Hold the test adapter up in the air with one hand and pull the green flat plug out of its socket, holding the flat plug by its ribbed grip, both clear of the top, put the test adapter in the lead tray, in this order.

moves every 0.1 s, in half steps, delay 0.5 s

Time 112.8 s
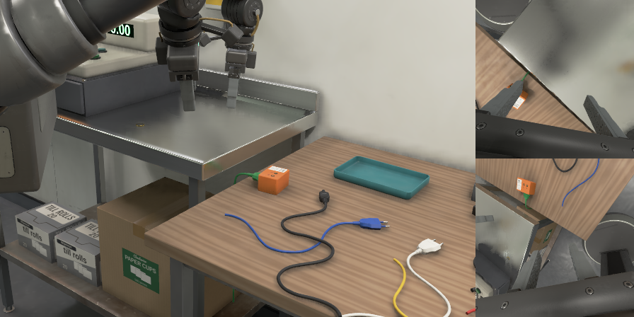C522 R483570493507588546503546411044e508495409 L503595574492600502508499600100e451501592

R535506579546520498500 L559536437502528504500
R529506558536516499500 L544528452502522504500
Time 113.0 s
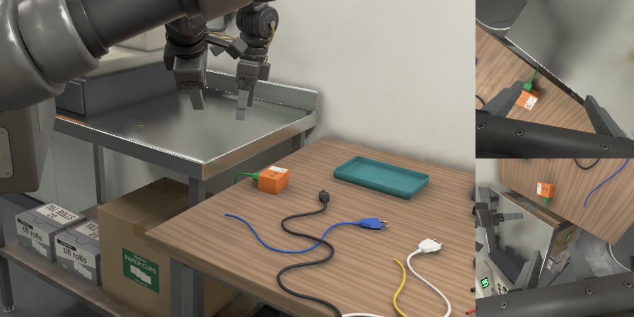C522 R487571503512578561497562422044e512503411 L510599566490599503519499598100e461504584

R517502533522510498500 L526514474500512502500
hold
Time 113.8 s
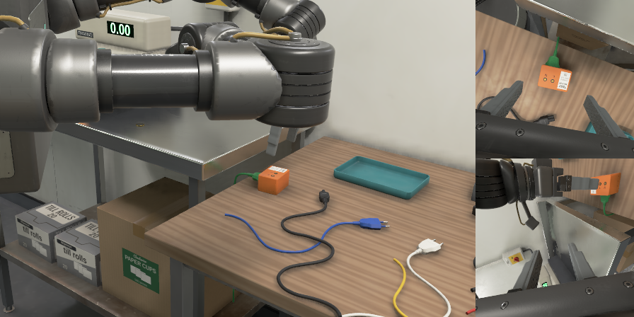C522 R499574529529540587486592463044e519541416 L529612546484598508548501588100e484518553

L485580509
L488572505
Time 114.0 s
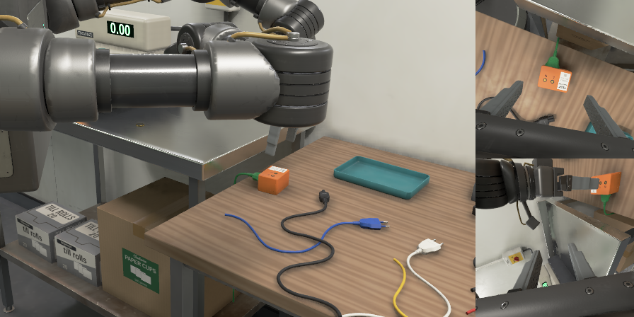C522 R498574529529540587486592463044e519541416 L529612546484598508548500588100e484518553

L490558503e501550512
L492542503
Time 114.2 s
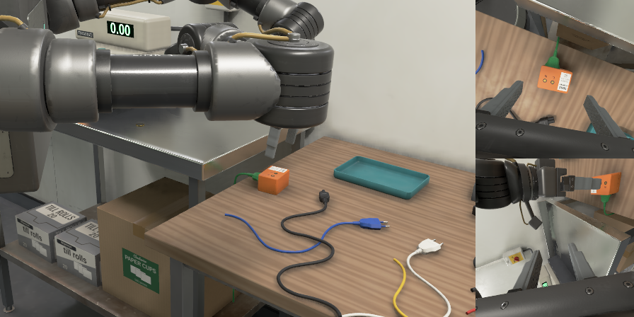C522 R498574529529539587486592463044e519541416 L528615546484598508548501588099e484519554

L494532503
L496518502
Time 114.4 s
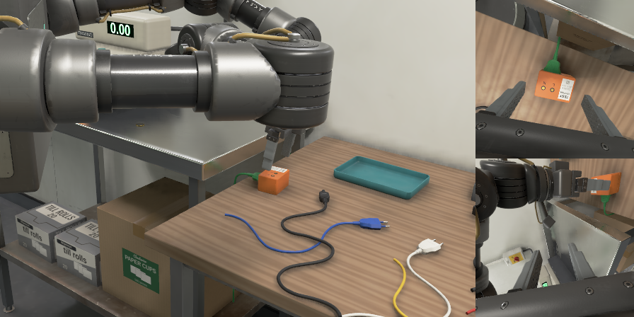C522 R499574529529540587486592463044e519541416 L527623547484598508548501588092e484525556

hold
hold
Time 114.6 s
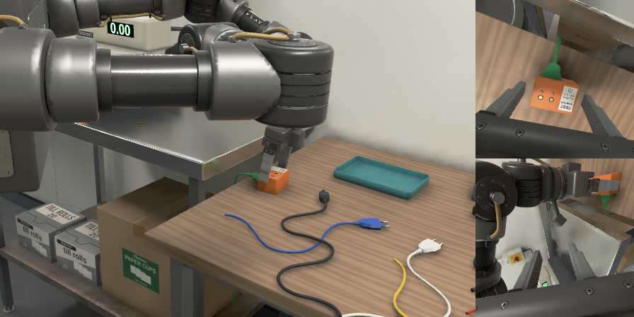C522 R499574529529540587486592463044e519541416 L526630547484598508548501588092e484530557

L500498498500502500460
L500498500500502500460
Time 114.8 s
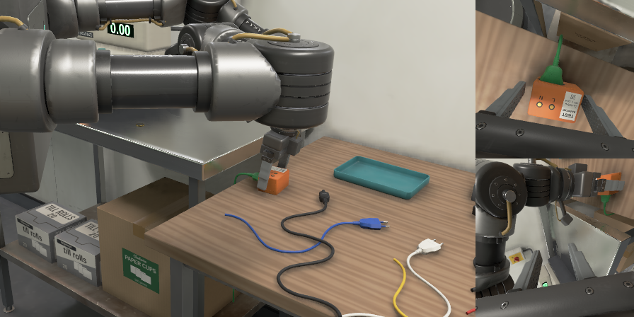C522 R499574529529539587486592463044e519541416 L525634548484598508548500588092e484535558

L500500500500500500460
L500500500500500500460
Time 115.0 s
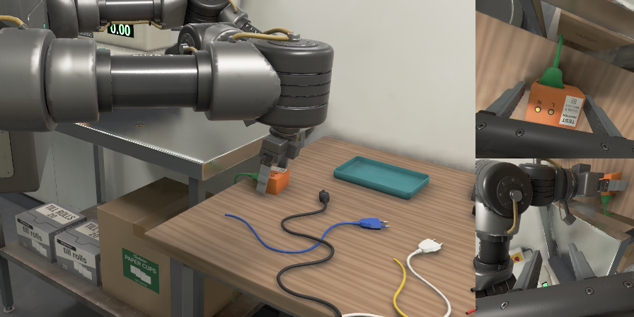C522 R499574529529540587486592463044e519541416 L525636548484598508548501588092e484536558

L500500500500500500460
L500500500500500500490
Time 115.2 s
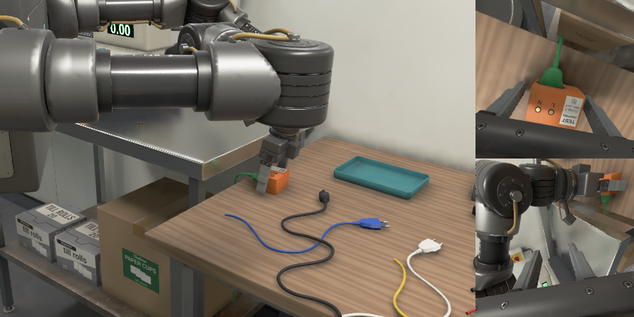C522 R498574529529539587486592463044e519541416 L525636548484598508548501588092e484536558

L500500500500500500490
L500500500500500500490
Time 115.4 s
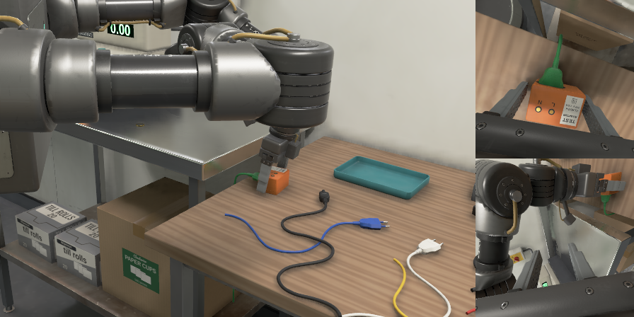C522 R498574529529539587486592463044e519541416 L525636548484598508549501587078e484536558

hold
hold
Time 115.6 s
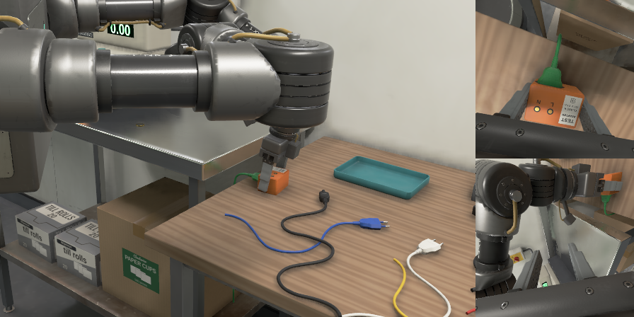C522 R498574529529540587486592463044e519541416 L525636548484598508548501587070e484536558

hold
hold
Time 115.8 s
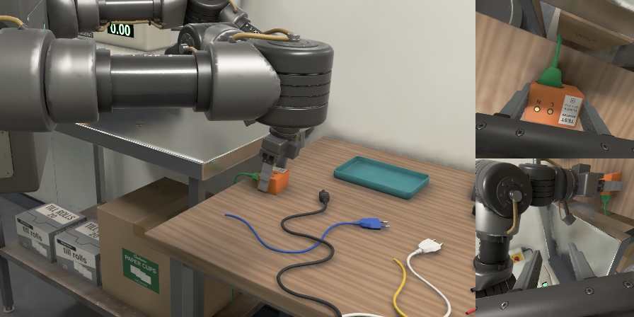C522 R498574529529539587486592463044e519541416 L525636548484598508548501587070e484536558

L500478500
L500454500
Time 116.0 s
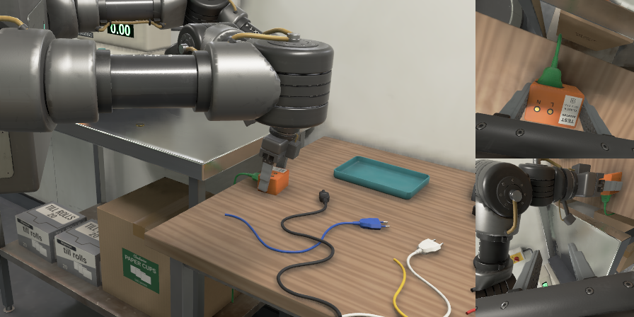C522 R498574529529539587486592463044e519541416 L525636548484598508548501587070e484536558

L498428502498496502500
R498500502 L490414505492492505500
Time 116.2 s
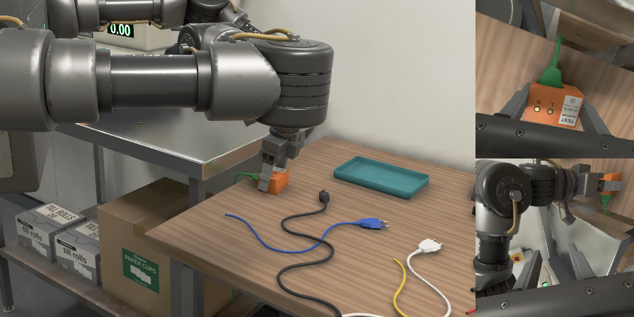C522 R498574529529539587486592463044e519541416 L525636548484598508548501587070e484536558

R503510516 L479402512483482512500
R509522533 L472400521473472516500e473448540
R516534549 L466398527466466521500e469446541
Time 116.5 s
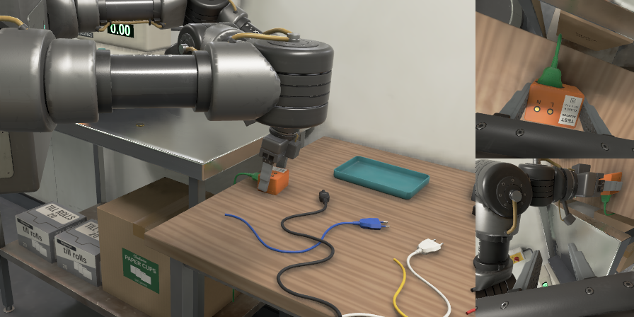C522 R499574529529540587486592463044e519542416 L525635548484598508549501587070e484535558

R519538557 L466398527464464521500e469444535
R517534551e489516535 L470412521468468519500e474452524
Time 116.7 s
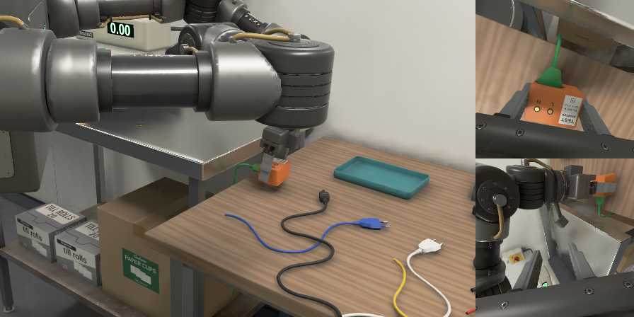C522 R499574529529540587486592463044e519541416 L525628548484598508548501588070e483531560

R511524537e493492531 L477432514475476516500e481462512
R506512520e496488518 L485462507487486509500
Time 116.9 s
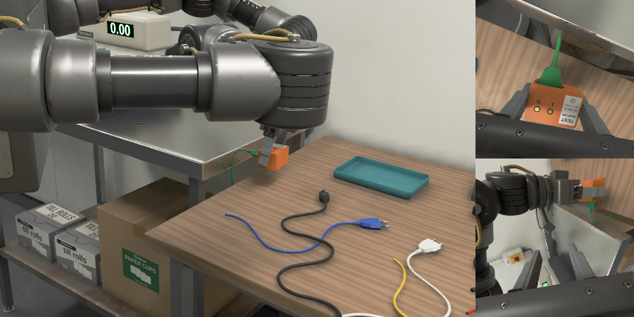C522 R499575530529539587486592463044e518542417 L523618549481598502543507590070e481525563

Re499496506 L494484503
hold
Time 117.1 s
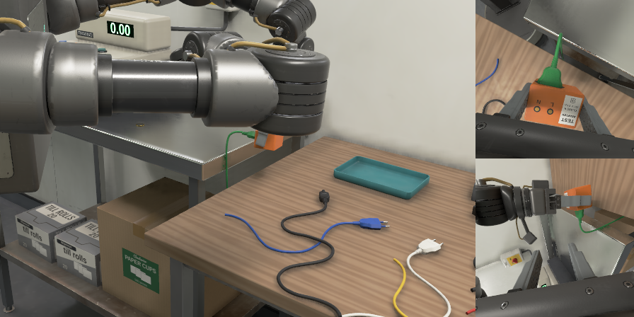C522 R500578535529540587486592463044e518546419 L520608551475596488532519593070e478520568

hold
hold
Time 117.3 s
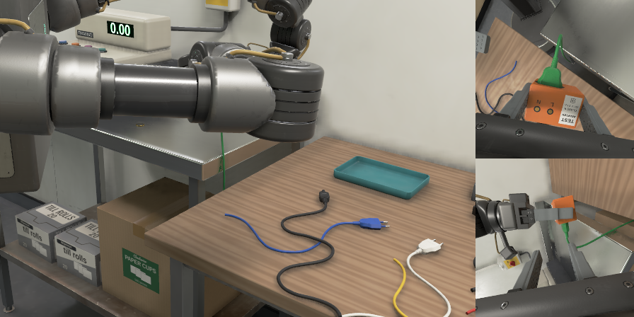C522 R502582540529540587486592463044e517548423 L517599554471592474519532593070e475515571

hold
L500500500498500500500
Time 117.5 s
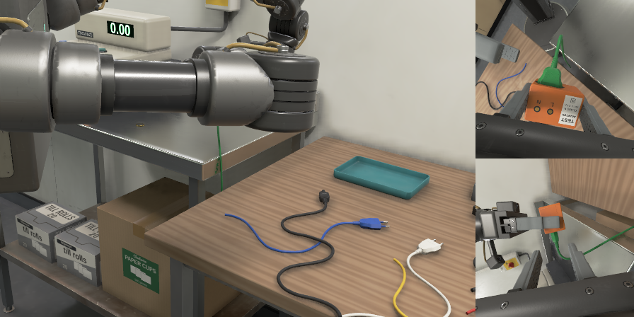C522 R503584543529540587486592463044e516547425 L515594555470589467513538592070e474512571

hold
hold
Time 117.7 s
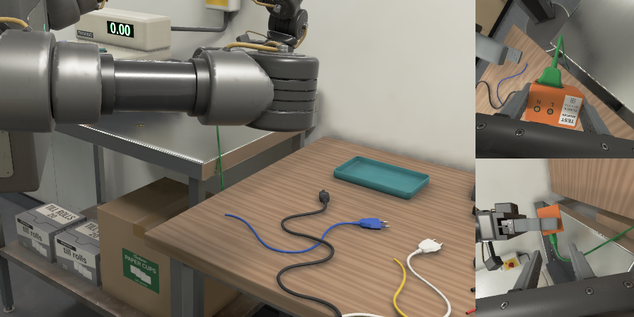C522 R503584543529540587486592463044e516547425 L515594555470589467512538592070e473512572

hold
hold
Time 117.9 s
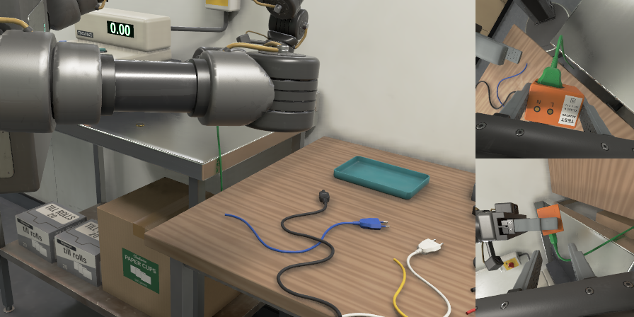C522 R503584543529540587486592463044e516547425 L515594555470589467512538592070e474512572

hold
hold
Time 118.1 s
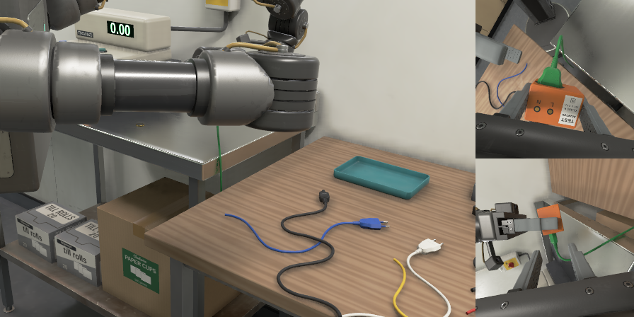C522 R503584543529540587486592463044e516547425 L515594555470589466512539591070e474512572

hold
hold
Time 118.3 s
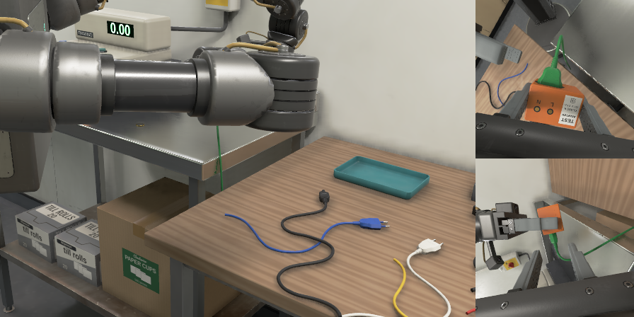C522 R503584543529540587486592463044e516547425 L515594555470589466512539591070e474512572

R500500502
R505506516e497488514
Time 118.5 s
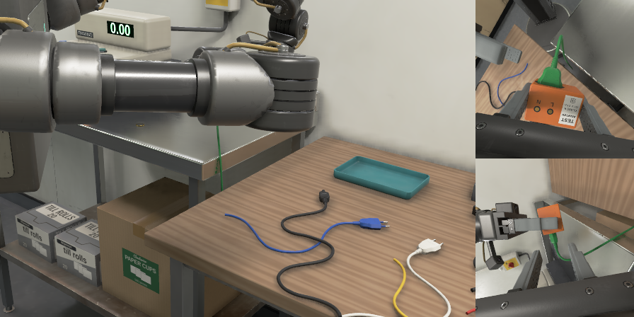C522 R503584543529540587486592463044e516547425 L515594555470589466512539591070e474512572

R511512529e492476529
R516516541502500500500e489474537
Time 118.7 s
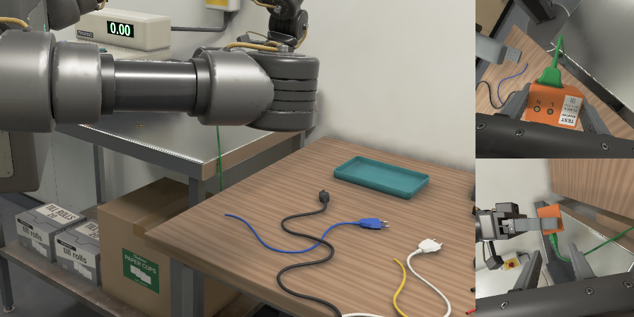C522 R503584543529540587486592463044e516547425 L515594555470589466512539591070e474512572

R516520543e486476541
R513518539e488476541
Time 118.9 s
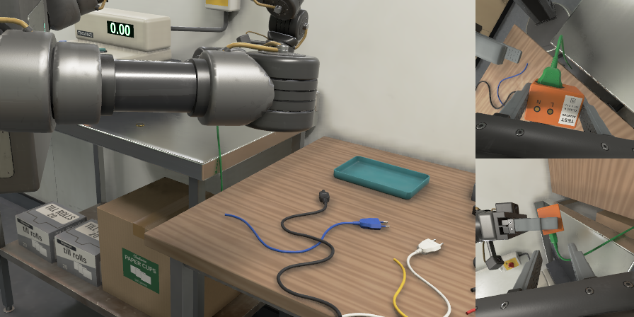C522 R503584543529540587486592463044e516547425 L515594555470589466512539591070e474512572

R511514533e487476539
R508510525e487480531
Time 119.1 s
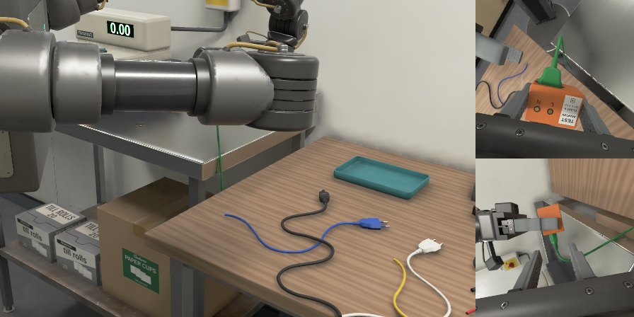C522 R503584544529539587486592463044e516546426 L515594555470589466512539591070e474512572

R506508518e490484525
R503504510e495494514
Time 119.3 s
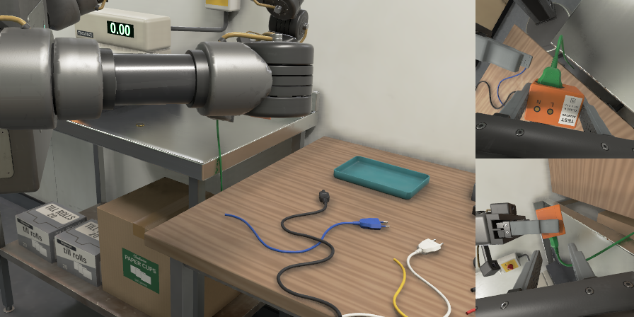C522 R505586548529539587486592463044e515543430 L515594555470589466512539591070e474512572

hold
hold
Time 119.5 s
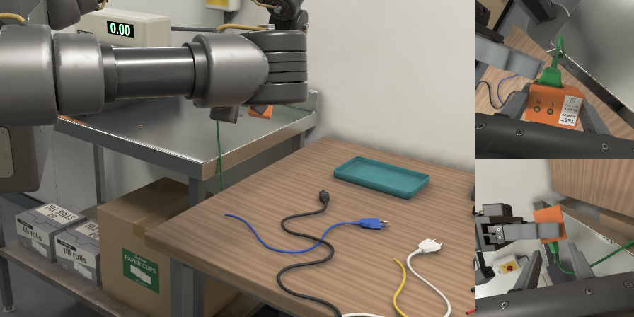C522 R506588552529539588486592464044e513541435 L515594555470589466512539591070e474512572

R500500498500500498460
R500500498500500498460
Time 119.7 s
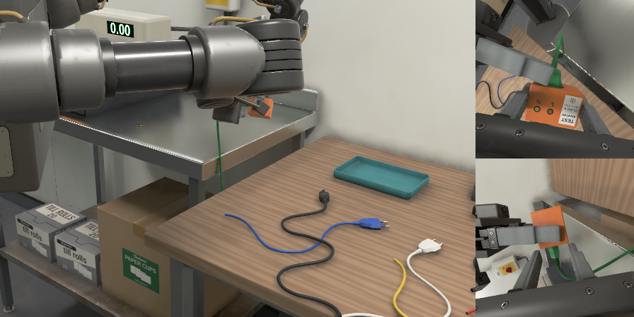C522 R507589555529539588486592464044e512539438 L515594555470589466512539591070e474512572

R500500498500500500460
R500500500500500500462
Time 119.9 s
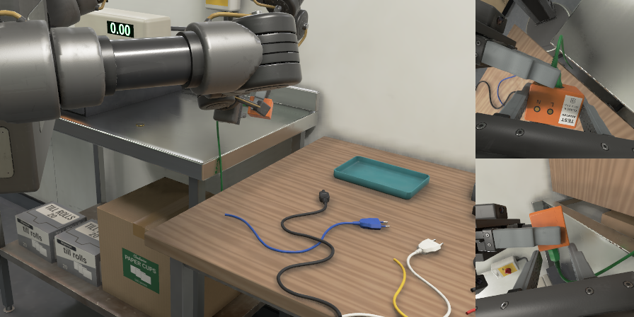C522 R508590557529539588486592464044e511538440 L515594555470589466512539591070e474512572

hold
R500498500500500500500
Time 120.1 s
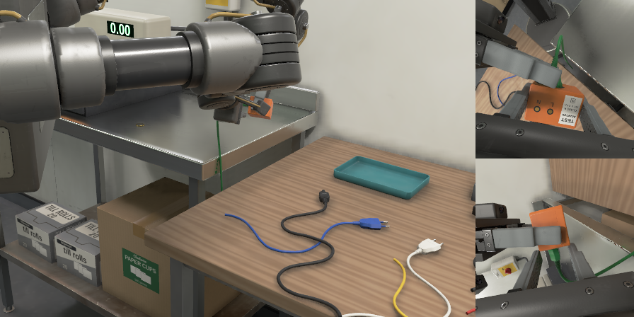C522 R508589557529539588486592464044e511538440 L515594555470589466512539591070e474512572

hold
hold
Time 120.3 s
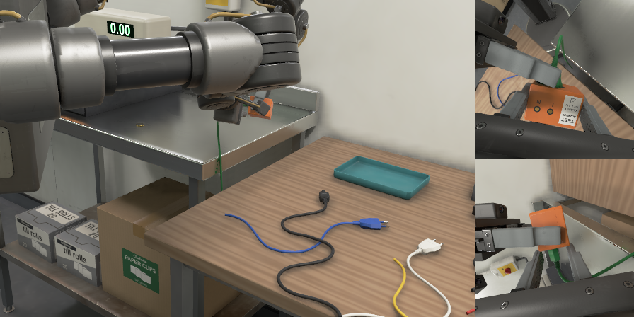C522 R508590557529539588487592464031e511538440 L515594555470589466512539591070e474512572

hold
hold
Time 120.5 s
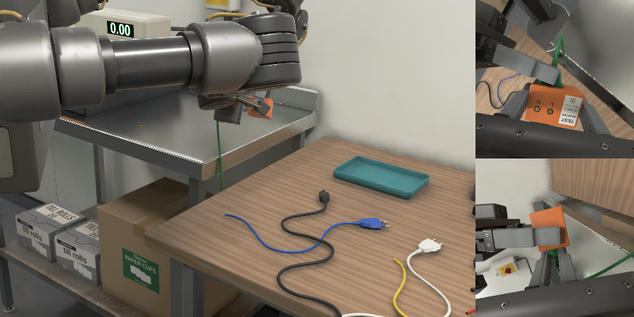C522 R508590557529539588487592464013e511538439 L515594555470589466512539591070e474512572

hold
R494500501
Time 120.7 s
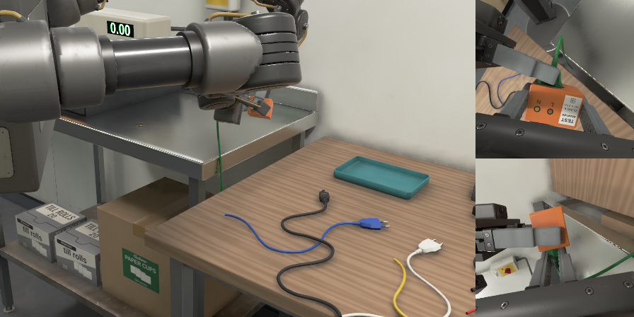C522 R508590557529539587487592464013e511538440 L515594555470589466512539591070e474512572

R490500501
R482498504
R476496504
R472496504
R466496505
R458496506
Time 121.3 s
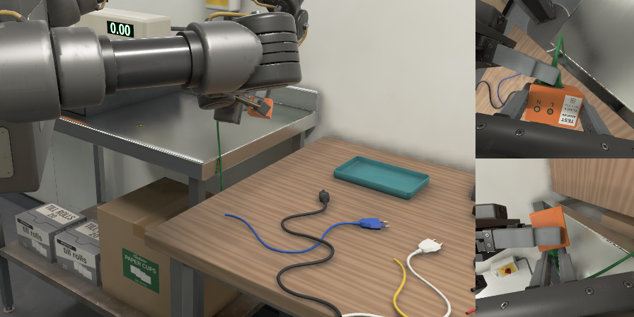C522 R508590557529539587486592464013e511538440 L515594555469589466512539591070e474512571

R460496505
R462496507
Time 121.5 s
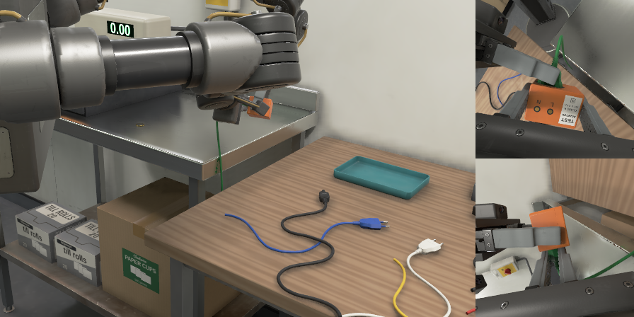C522 R507590557530539587486592464013e511538440 L514594555469589466512539591070e474512572

R462496507
R464496505
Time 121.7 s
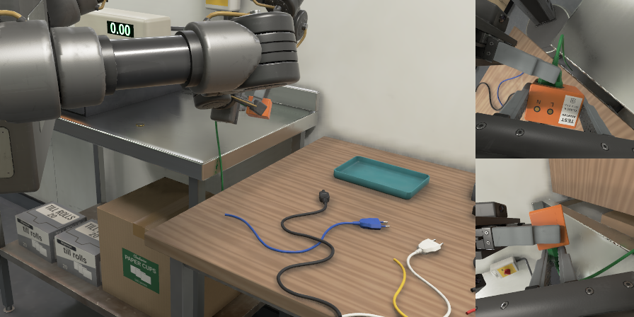C522 R506590557530539587486592463013e510538441 L514594555469589466512539591070e473512572

R472496504
R486498501
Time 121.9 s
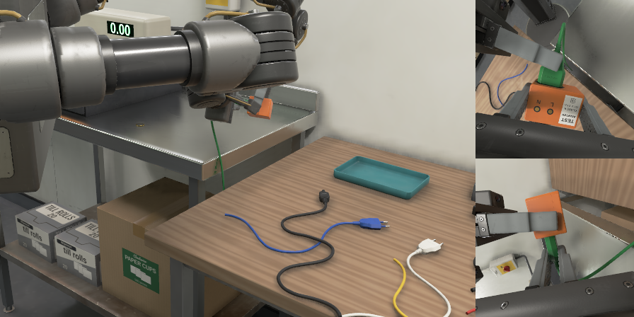C522 R502589557529539587487592464013e510538442 L515594555469589466512539591070e474512572

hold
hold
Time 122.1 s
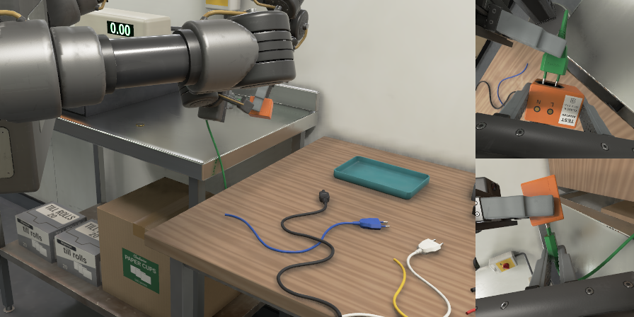C522 R499589558529539588487592464013e509538443 L515594555470589466512539591070e474512571

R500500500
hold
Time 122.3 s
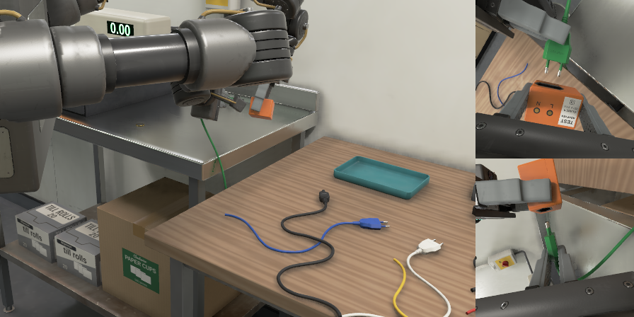C522 R495588559529539588487592464013e508538445 L515594555470589466512539591070e474512571

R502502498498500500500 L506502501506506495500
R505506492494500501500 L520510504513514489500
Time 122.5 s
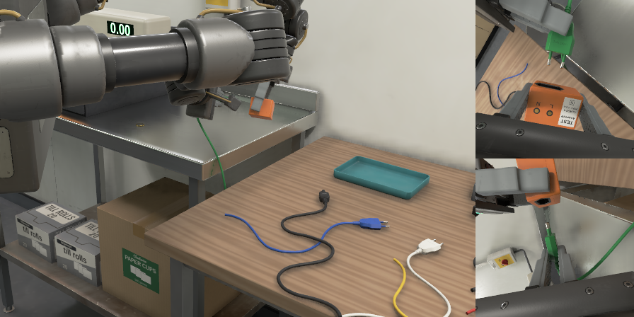C522 R493588559529539588487592464013e507538446 L515594555470589466512539591070e474512572

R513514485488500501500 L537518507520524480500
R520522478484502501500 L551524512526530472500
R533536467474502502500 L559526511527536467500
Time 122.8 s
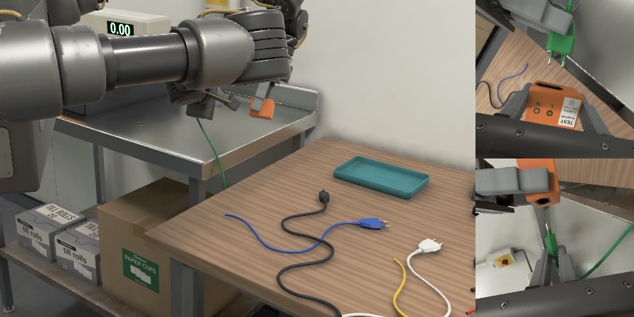C522 R493588559529539588487592464013e508538446 L515594555470589466512539591070e474512572

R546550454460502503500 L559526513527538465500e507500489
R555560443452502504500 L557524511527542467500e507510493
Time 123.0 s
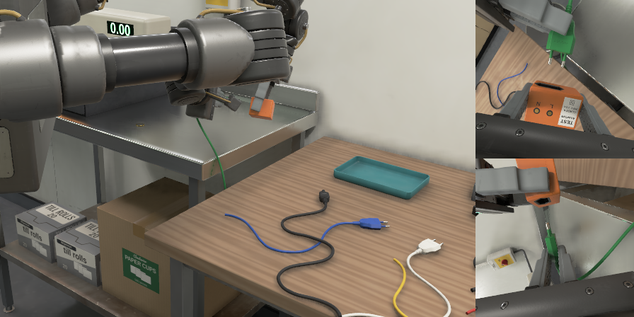C522 R493589559529539587487592463013e507538446 L515594555470590467514538592070e474512571

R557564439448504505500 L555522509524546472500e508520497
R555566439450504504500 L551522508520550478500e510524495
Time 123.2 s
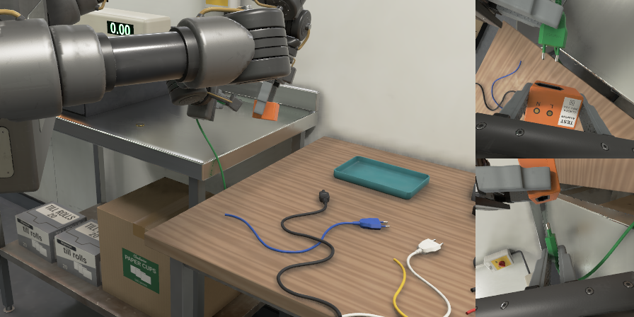C522 R494590558529542586486591460013e508537446 L518596556473593476523531592070e475512569

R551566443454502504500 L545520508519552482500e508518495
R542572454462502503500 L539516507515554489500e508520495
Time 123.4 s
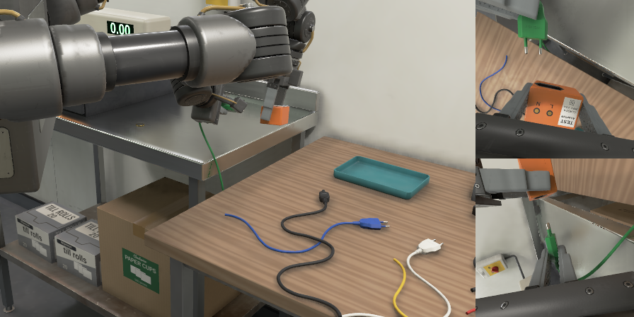C522 R497593555529549582486587453013e508536445 L524599557481597487537519591070e476511567

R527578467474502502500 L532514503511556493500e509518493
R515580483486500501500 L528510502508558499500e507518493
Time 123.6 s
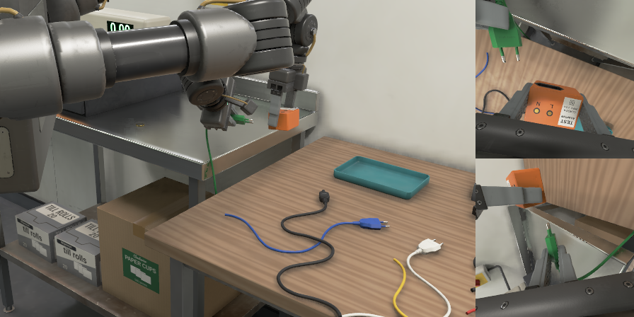C522 R503599549529562573484578440013e508533444 L530602559491600499550506586070e476512566

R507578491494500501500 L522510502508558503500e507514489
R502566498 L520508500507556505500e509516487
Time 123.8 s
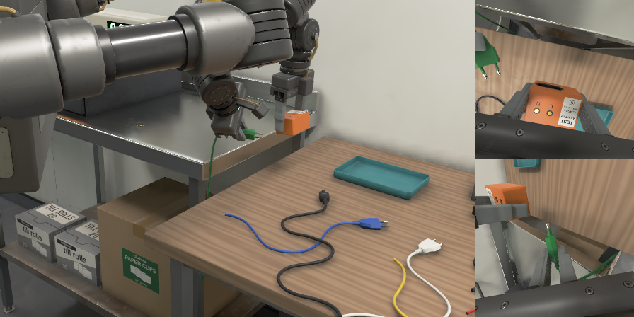C522 R509606543528574561482566427013e507531446 L535604559499600507565495576070e478514565

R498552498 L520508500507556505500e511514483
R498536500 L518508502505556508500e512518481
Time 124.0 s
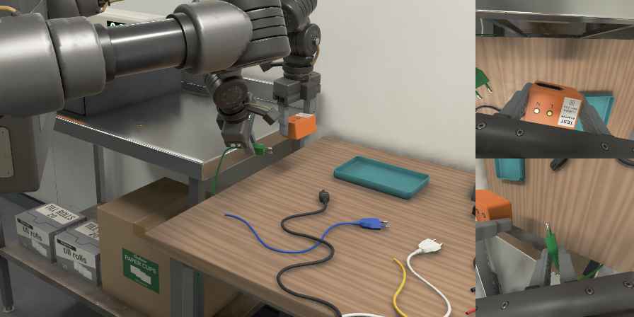C522 R513613538528582550481555419013e506532448 L539606560506599512577488562070e479516565

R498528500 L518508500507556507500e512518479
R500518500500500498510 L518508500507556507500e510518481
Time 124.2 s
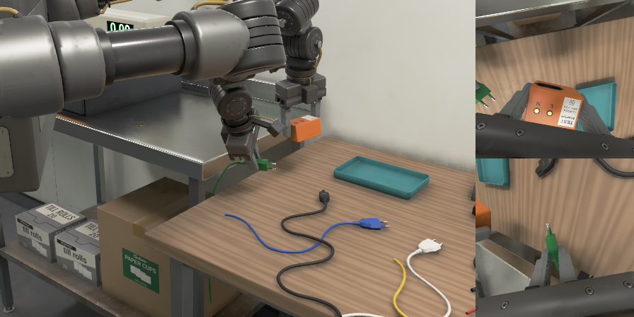C522 R515621536527585545481550416013e505536449 L542607560509599513588486545070e479518564

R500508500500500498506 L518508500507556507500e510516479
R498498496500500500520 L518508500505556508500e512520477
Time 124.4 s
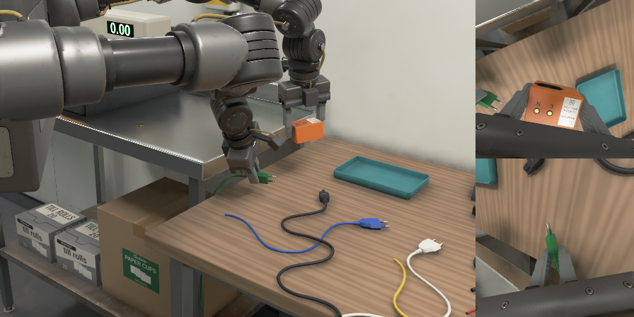C522 R515629536527586544480550415013e505541450 L545608561510599514596487526070e481520562

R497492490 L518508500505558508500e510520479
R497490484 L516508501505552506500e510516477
